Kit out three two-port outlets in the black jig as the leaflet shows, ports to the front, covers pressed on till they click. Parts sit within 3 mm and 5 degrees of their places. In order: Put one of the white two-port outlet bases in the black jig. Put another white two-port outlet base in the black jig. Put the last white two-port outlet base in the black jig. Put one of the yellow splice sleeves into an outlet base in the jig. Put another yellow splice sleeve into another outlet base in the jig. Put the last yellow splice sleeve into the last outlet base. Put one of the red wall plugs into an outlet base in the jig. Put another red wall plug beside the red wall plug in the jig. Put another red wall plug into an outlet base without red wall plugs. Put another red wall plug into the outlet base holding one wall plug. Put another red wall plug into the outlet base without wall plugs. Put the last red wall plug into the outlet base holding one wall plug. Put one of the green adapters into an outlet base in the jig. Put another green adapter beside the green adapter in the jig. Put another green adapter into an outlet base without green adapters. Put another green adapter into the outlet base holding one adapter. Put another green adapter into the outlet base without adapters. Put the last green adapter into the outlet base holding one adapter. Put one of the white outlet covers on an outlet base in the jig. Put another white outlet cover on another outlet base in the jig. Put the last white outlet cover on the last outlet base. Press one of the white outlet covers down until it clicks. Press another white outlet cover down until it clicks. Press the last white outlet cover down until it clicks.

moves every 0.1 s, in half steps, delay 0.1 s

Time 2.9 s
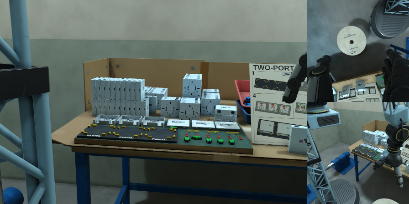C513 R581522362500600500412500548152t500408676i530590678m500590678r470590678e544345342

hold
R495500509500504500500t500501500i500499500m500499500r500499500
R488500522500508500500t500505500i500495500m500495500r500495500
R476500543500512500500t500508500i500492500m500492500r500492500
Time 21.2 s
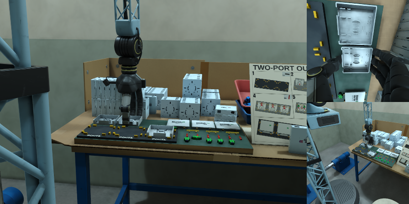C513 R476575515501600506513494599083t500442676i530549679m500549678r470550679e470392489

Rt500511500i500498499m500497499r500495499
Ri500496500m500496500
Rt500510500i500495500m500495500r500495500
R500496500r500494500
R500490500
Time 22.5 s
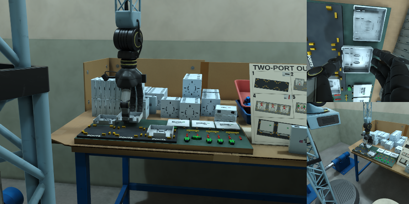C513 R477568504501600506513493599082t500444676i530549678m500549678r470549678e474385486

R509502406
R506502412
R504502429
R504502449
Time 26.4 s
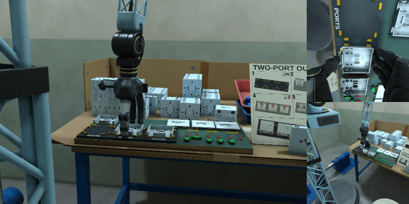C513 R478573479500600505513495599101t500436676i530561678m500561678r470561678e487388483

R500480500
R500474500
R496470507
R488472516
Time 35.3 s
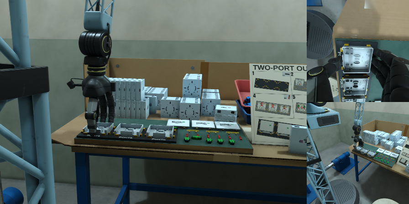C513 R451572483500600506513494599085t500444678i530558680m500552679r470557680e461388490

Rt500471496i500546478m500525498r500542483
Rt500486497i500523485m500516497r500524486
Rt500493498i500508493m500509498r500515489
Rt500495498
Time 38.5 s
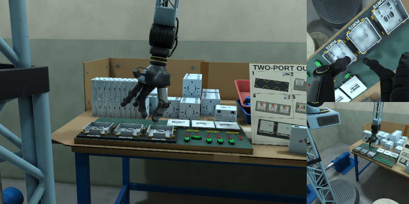C513 R497565487485598490433497574034t500467676i530621660m500524677r470623658e515384467

R551500507494474503500t500505499i500502498m500493498r500495504
R553500506494474503500t500502500i500505495m500501500r500499501
R553500506496474502500m500499500
R550500506496474502500t500501501i500505496m500505502
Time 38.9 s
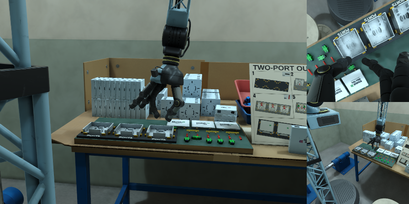C513 R509565488485598483420498560027t500471675i530619662m500521677r470622659e523388462

R551500507496474502500m500503501
R551500507496474502500t500501500i500505496
R553502506494474500500i500504496
R550502506496474499500
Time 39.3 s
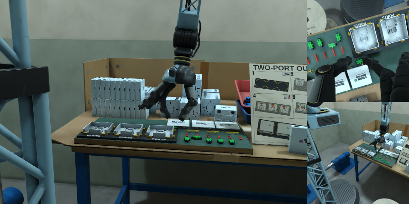C513 R520565489488597478409498542031t500471676i530622659m500525678r470625657e528392458

R547502506496474499500
R543506504494474500500i500501499
R535512503494476500500
R524516504496480499500
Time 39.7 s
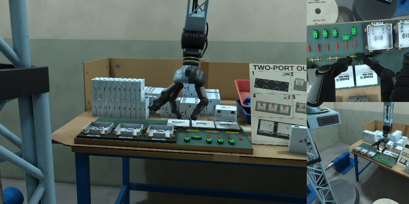C513 R530565490492596472403499524031t500472676i530625657m500526678r470625657e530396457

R517516502499486499500
R508512500
R504508501
hold
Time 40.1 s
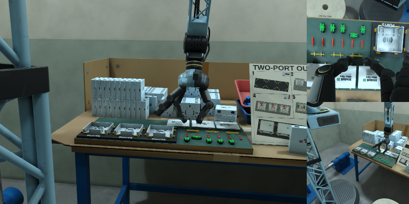C513 R534569491495595469401499513031t500472676i530625657m500526678r470625657e530401458

hold
hold
hold
R500502497
R501504493
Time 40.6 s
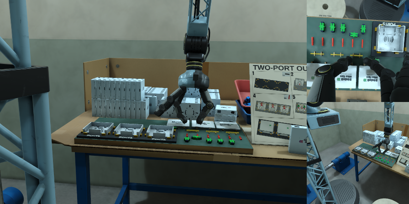C513 R535569491496595470401500513031t500472676i530625657m500526678r470625657e530401458

R500504489
R500504489
R500506492
R500506492
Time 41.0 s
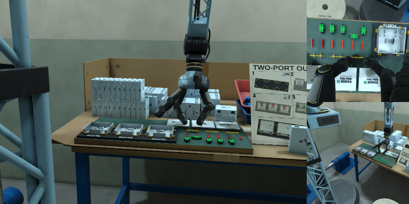C513 R535570489496595470401500513031t500472676i530625657m500526678r470625657e530401458

R500508494
R500510497
R499512499
R500512500
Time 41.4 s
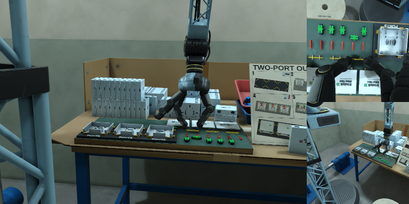C513 R535572488496595470401500513031t500472676i530625657m500526678r470625657e530402458

R500508500
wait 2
Rm500499500
Rt500504500m500496500
Rt500505500m500495500
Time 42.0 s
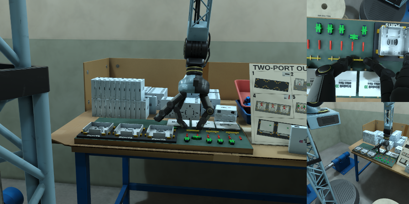C513 R534573488496595470401500513031t500472676i530625657m500526678r470625657e530404458

Rm500495500
Rt500501500m500499500
Rt500502500i500496504m500496499r500498502
Ri500500501m500499500r500500499
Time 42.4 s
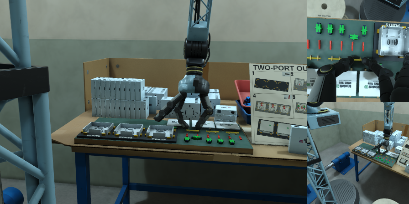C513 R534573488496595470401500513022t500476676i530625657m500521678r470625657e530404458

R500496500i500499501m500496499r500499500
R500492500t500502499i500498502r500498502
R499482499501500499500i500496503r500499501
R494472497504500498500i500497502r500499500
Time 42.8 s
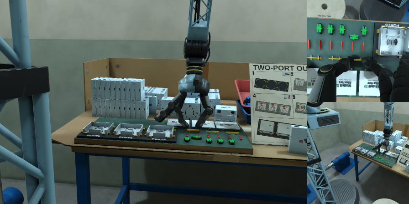C513 R535573488496595470401500513021t500476676i530622659m500520678r470620661e530403458

R486470495516500498500i500498502
R477474492525500496500i500495504r500499501
R467484488531500496500
R460492487532500498500i500497502
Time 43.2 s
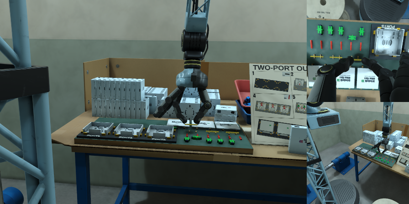C513 R532567487498598480401500513021t500476676i530619662m500520678r470615665e529392457

R457498487531500496500i500499501
R460500487528498496500i500499501
R461500488527498498500
R461500488525500499500i500501499
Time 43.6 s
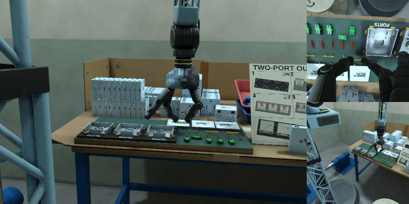C513 R523566485501600503401500513021t500476676i530616665m500520678r470618663e517383465

R459500488524500498500e400510562
R454500487523500497500e407518555
R453500489514500497500i500499500e426516540
R456500489506500497500e443510529
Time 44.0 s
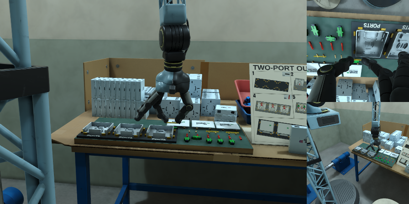C513 R514566483502598521401499513021t500476676i530616664m500520678r470618663e497384477

R463502490i500497502e461506518
R473504494e471506514
R484506496
R493508499
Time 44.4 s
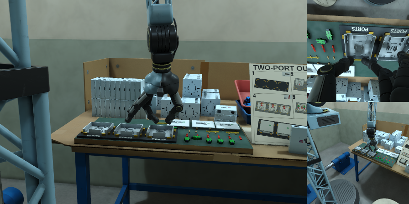C513 R507566481503597523401500513021t500476676i530614665m500520678r470618663e488386482

hold
hold
hold
hold
R501506499501500501500
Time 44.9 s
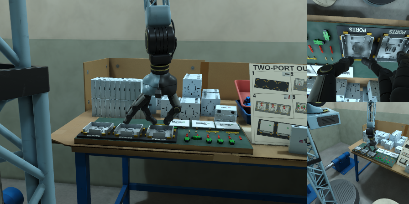C513 R506567481503597523401500513021t500476676i530613666m500520678r470618663e487387483

R501510499503500500500
R501512499
R499510501
R499510501
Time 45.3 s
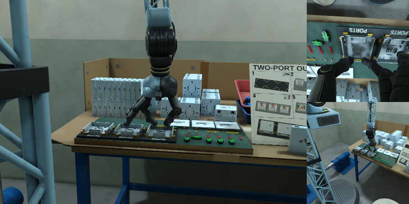C513 R506569481503597524401500513021t500476676i530613666m500520678r470618663e487389483

R499510499
R499512499
R500512500
hold
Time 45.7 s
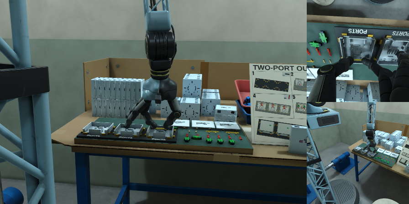C513 R506571481503597524401500513021t500476676i530613666m500520678r470618663e487391484

R500500500
hold
hold
hold
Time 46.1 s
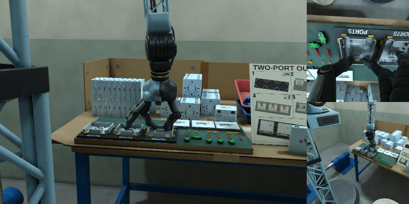C513 R506572481503597524401500513021t500476676i530613666m500520678r470618663e487392484

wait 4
R501500499i500501499m500498499
Rt500501500i500506496m500500499r500503497
Rt500499500i500510492m500503500r500505495
Rt500498500i500510492r500505496
hold
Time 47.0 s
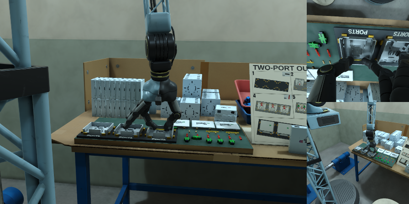C513 R506572481503597524401500513022t500476676i530619662m500521677r470618663e487392484

Rm500503501
R500498500i500504496m500503501r500505496
R500494500i500503497r500504496
R500486500m500503500r500503497
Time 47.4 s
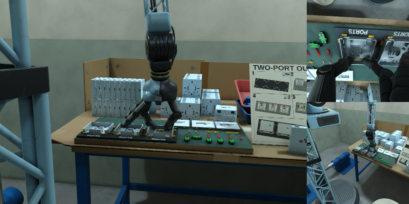C513 R506572481503597524401500513025t500474676i530623659m500522678r470622660e487392484

R500476500m500501500
R506474500
R514476502497500500500m500499500
R531484505493500502500
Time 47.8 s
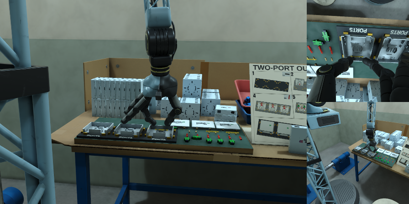C513 R506568481503597524401500513027t500474676i530622659m500524678r470625657e487388483

R553492506490500502500
R568496506490500502500
R574498509490500502500e586488452
R577500509490500502500e596490442
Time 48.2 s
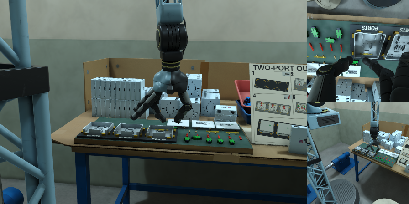C513 R516566482502598518401500513026t500474676i530622659m500524678r470625657e498383477

R572500508490500502500
R565498507490500502500
R562496507493500502500
R567498508493500502500e597516418
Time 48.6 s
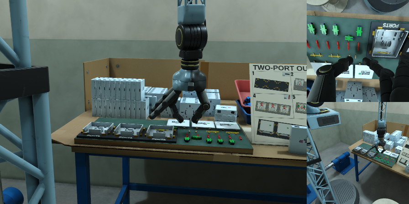C513 R531566483501599511401500513026t500474676i530622659m500524678r470625657e520382463

R575502508490500502500
R570506508490502502500
R558512505492502500500
R540516504493500502500
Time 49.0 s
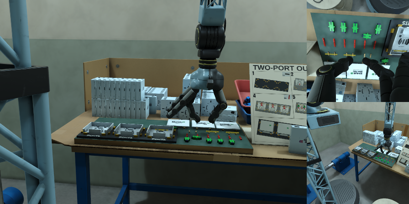C513 R546566484500600504401500513026t500474676i530622659m500523678r470625657e538387446

R521514504
R509510503
hold
hold
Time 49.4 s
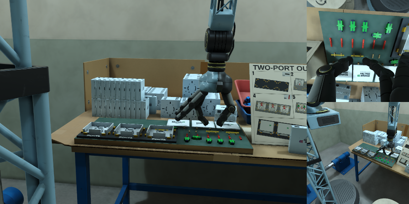C513 R552569485499600500401499513026t500474676i530622659m500523678r470625657e543393441

hold
hold
R500500497t500498500m500503500
R498504496499500499500
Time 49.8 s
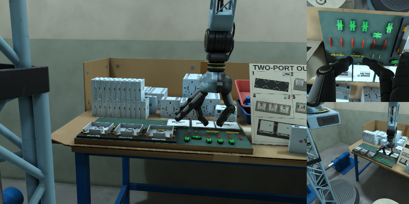C513 R552569485500600500401500513026t500474676i530622659m500523678r470625657e543393442

R498508493m500502500
R498508493500498500500
R498508493
R498510496
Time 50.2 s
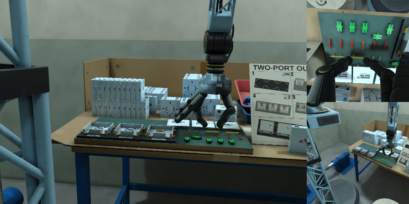C513 R552571484500600500401500513030t500472676i530622659m500526678r470625657e542394443

R499512499
R500512500
R500510500
hold
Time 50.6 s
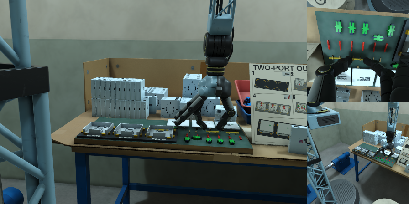C513 R552573484500600500401500512031t500472676i530622659m500526678r470625657e542396443

hold
R500500500
hold
Rt500503500i500502498m500497500
Rt500505500m500495500
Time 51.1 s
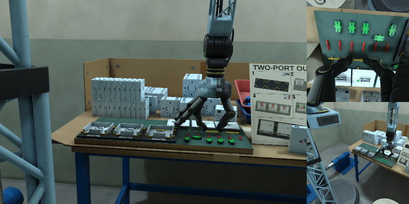C513 R552574484500600500401500512031t500472676i530622659m500526678r470625657e542396443

Rm500495500
Rt500501500i500503497m500499500
Rt500502500i500502498m500496499r500497503
Rt500502500i500504497m500498500r500500501
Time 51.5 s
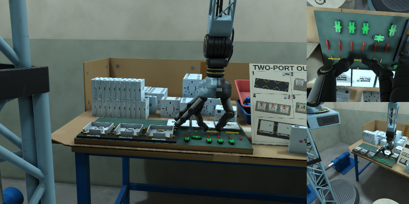C513 R552574484500600500401500512022t500476676i530621660m500521678r470625657e542396443

Rt500502499i500503497m500496499r500498502
Ri500501499r500497502
R500498500i500497503r500496503
R500494500i500493505r500497502
